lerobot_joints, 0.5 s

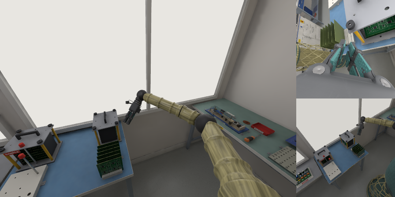R joints 76 32 106 75 122 88 -18, 814 -41 1059, -39 61 -69, 72 -26 -64, 13. Torso joints 738. Base. Camera 138 -25 1614, 85 -23 -48, -26 -97 0
{"j1.pos": 75.8, "j2.pos": 32.1, "j3.pos": 106.4, "j4.pos": 75.3, "j5.pos": 122.1, "j6.pos": 87.6, "j7.pos": -18.3, "grip.pos": 12, "t1.pos": 738.2, "forward.pos": 0.0, "left.pos": 0.0, "turn_left.pos": 0.0}

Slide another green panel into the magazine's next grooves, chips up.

{"j1.pos": 85.1, "j2.pos": 25.3, "j3.pos": 96.8, "j4.pos": 92.0, "j5.pos": 99.4, "j6.pos": 89.6, "j7.pos": -18.2, "grip.pos": 12, "t1.pos": 738.8, "forward.pos": 0.0, "left.pos": 0.0, "turn_left.pos": 0.0}
